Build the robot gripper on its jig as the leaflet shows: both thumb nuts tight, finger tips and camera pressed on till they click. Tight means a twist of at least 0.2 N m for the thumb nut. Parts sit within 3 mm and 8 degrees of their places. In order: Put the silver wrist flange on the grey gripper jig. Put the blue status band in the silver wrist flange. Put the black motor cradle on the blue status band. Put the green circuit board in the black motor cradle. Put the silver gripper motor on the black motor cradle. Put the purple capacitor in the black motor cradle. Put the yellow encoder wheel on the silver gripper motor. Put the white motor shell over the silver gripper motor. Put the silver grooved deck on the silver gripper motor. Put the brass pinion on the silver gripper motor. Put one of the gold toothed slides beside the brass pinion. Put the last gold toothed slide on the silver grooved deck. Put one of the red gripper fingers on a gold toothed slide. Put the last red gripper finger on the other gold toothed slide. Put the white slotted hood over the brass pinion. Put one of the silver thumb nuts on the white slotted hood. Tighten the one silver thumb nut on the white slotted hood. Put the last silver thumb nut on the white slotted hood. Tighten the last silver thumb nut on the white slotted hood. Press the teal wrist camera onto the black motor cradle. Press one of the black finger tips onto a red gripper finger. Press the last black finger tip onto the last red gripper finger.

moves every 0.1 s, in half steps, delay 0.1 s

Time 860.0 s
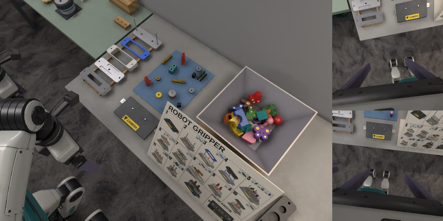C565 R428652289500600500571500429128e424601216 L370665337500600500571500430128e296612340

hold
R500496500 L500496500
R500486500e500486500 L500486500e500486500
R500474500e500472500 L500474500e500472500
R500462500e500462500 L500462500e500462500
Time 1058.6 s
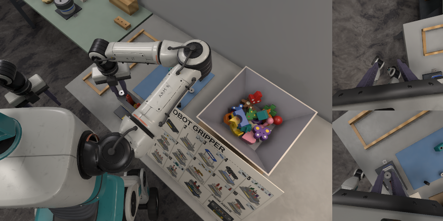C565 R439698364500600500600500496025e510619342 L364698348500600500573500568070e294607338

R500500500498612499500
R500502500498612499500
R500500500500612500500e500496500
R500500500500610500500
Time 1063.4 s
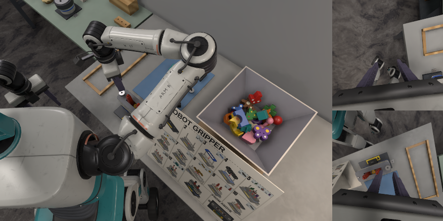C565 R444679366500600500459500591044e513608337 L364698348500600500573500568070e294607339

R557510525500440500500
R560526524500438500500
R562530524501436498500e530520472
R561530520501436498500e526516473
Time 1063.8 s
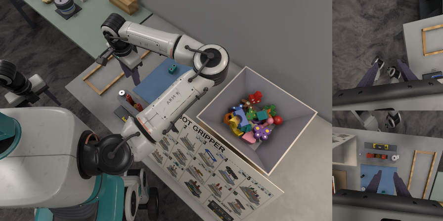C565 R457684372500600499422500562044e520613331 L364698348500600500573500568070e294607338

R562530516500436500500
R563532514502436501500
R564534510502438501500
R563532508501438498500
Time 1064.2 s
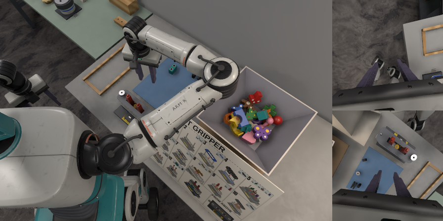C565 R471691375499600500402499519044e526619324 L364698348500600500573500568070e294607338

R563530506501436498500
R565532502500436500500
R566532503500438500500
R564532504500436500500
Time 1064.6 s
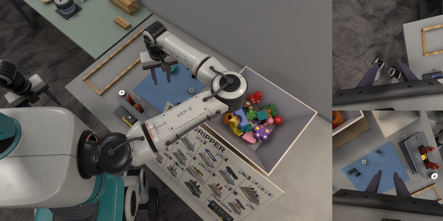C565 R485698376500600499404499471044e530623317 L364698348500600500573500568070e294607338

R564530504502436501500e511506474
R565532502503438499500
R564530504501438498500
R565532502500436500500
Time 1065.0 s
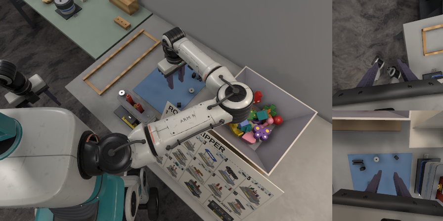C565 R499705377500600500429500430044e533625311 L364698348500600500573500568070e294607338

R564532504500436500500
R560538503500442500500
R550544502501452498500
R529540501501472498500
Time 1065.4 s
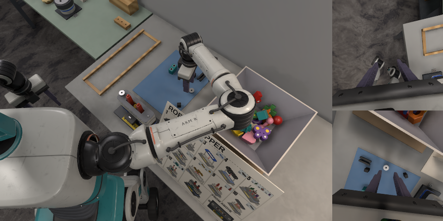C565 R511712378499600499461499408044e534627309 L364698348500600500573500568070e294607338

R510530501500490500500
R499516502
R498506499
R500502500
